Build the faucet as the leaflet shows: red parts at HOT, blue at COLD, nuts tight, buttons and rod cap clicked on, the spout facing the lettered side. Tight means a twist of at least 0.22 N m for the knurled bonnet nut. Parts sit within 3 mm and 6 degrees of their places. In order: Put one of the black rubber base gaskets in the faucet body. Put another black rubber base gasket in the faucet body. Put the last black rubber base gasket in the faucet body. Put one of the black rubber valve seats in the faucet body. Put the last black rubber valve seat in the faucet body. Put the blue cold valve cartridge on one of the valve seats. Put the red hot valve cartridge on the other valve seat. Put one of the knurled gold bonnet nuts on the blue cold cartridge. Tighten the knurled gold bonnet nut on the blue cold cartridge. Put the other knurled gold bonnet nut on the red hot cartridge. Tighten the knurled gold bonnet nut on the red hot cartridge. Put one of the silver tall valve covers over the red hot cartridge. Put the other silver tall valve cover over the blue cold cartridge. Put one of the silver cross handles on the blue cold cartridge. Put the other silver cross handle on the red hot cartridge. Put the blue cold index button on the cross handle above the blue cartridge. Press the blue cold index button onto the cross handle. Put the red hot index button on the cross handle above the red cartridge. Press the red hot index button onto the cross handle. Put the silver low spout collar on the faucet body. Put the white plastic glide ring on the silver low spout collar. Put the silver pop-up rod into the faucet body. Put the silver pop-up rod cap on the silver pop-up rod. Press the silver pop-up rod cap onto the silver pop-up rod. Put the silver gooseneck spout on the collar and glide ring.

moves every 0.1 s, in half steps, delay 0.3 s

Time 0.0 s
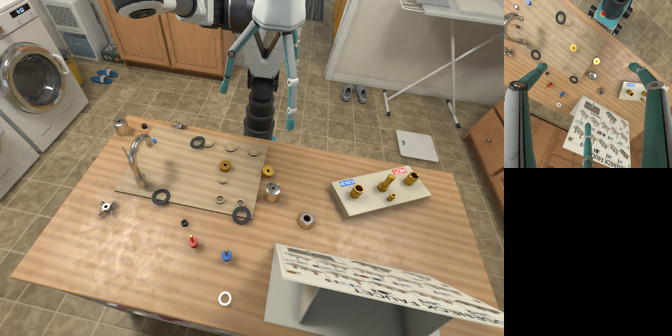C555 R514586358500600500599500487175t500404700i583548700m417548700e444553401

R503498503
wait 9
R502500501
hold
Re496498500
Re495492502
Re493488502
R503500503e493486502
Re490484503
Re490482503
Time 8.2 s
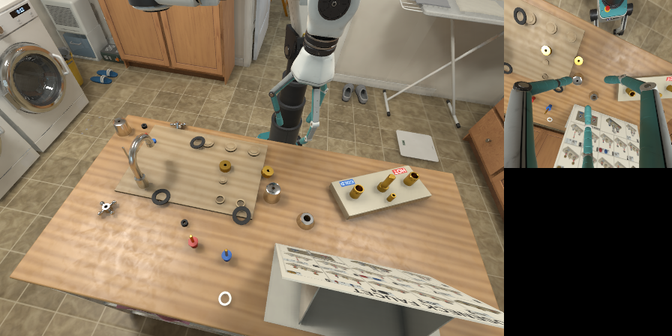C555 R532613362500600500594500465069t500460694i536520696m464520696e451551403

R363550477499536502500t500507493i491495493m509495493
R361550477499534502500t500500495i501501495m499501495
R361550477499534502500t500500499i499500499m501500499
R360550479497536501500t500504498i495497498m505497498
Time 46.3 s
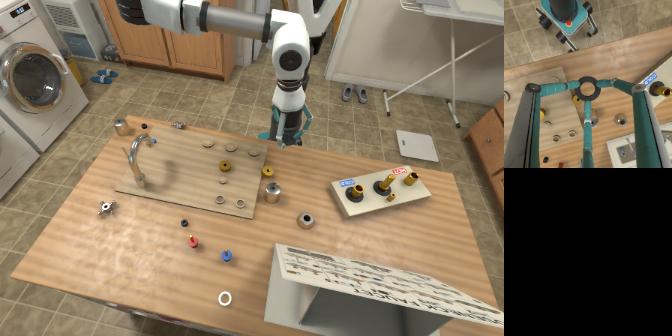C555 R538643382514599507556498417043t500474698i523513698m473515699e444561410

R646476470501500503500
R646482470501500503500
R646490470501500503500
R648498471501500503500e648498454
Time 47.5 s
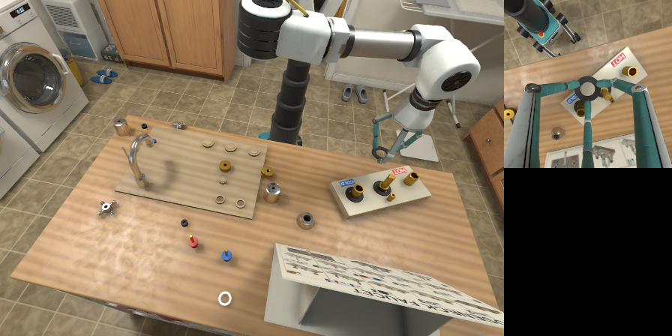C555 R607640366507599511556505418043t500474698i523513698m473515699e513561379

R602540481
R566540489
R532530495498500499500
R511518498e522506509
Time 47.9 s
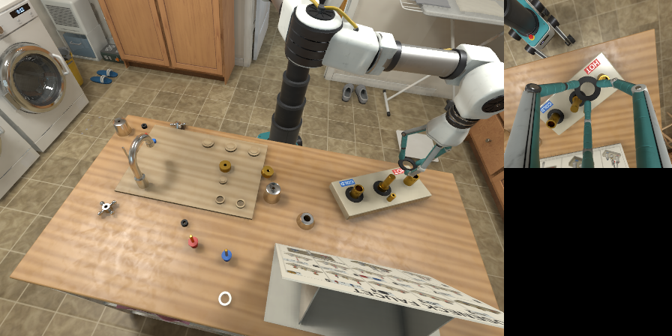C555 R629647361505599512556507418043t500474698i523513698m473515699e539565383

hold
hold
R501500503
hold
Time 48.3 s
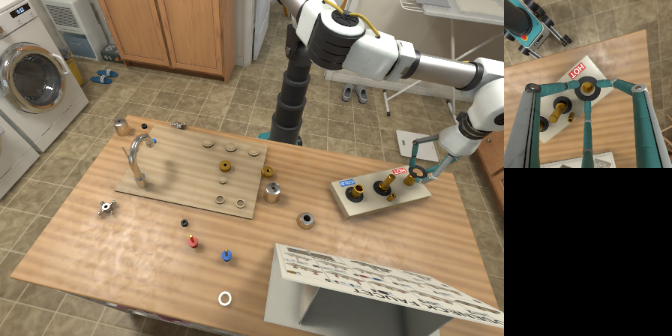C555 R638653359505599512556508418043t500474698i523513698m473515699e550569387

hold
hold
R500500504499500502500
hold
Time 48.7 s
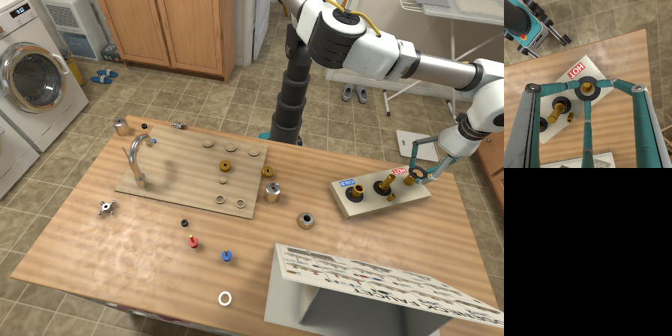C555 R638653359505599512556507418043t500474698i523513698m473515699e550568387

hold
R501498503
hold
hold
R501506503
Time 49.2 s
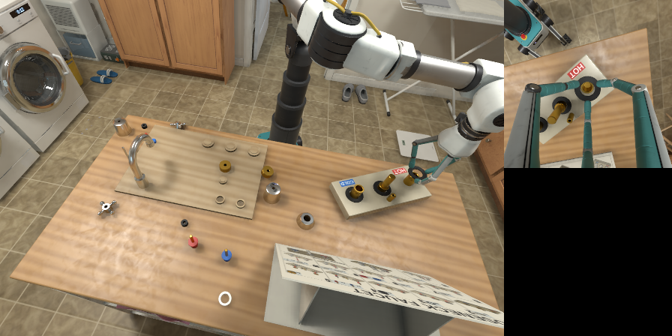C555 R638653359504599512556507418043t500474698i523513698m473515699e550568387

R500516504501500498500
R500522504
R499524502
R499530502
R501538503
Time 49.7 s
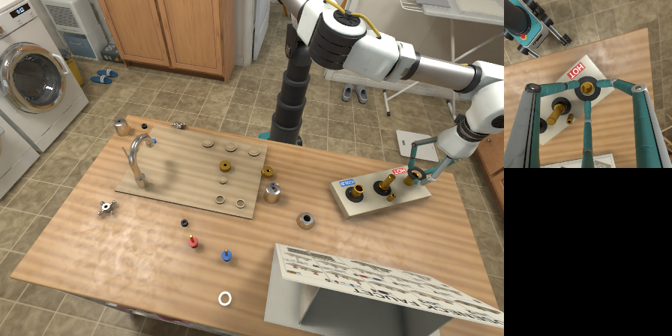C555 R638655359505599512556507418043t500474698i523513698m473515699e550569387

R500544504
R501542503
R501528503
R501514503500500500500
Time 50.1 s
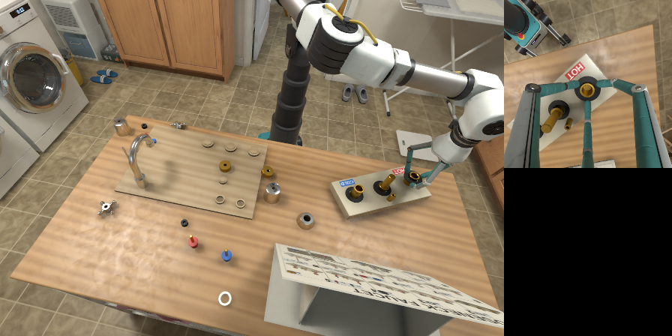C555 R638660359505599512556507418043t500474698i523513698m473515699e550572387

hold
hold
R500498504
hold
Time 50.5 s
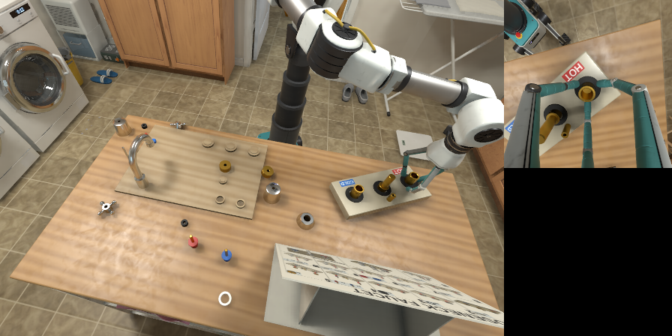C555 R638665359505599512556507418043t500474698i523513698m473515699e551575389

Rt500505499i491495498m512494497
R501496503t500498500i499500500m504498499
R501492503t500491501i507505501m496503500
R501490503t500489501i510507501m493504501
R501490503t500490501m492505501
R501492503m496503501
R501494503t500499500m499501500
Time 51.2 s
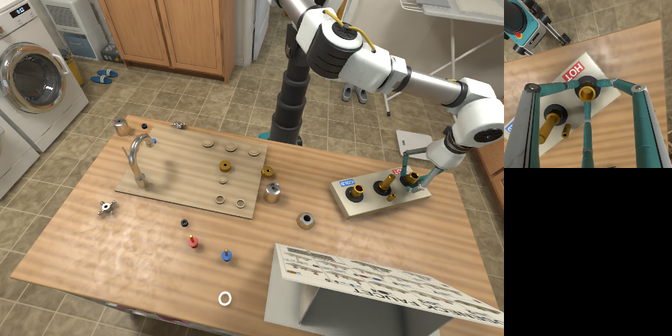C555 R638665359505599512556507418046t500471698i524513698m473515699e551575389

hold
hold
hold
hold
